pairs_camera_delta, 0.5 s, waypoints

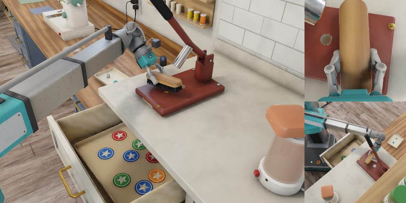R 29 -81 1017, 56 83 -4, -68 43 -60, 41. Camera 1497, 0 -81 -58

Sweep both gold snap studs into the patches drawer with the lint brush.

position x=+29 y=-10 z=+15 rotation rx=+0.0 ry=-0.8 rz=-0.6 grip=-9
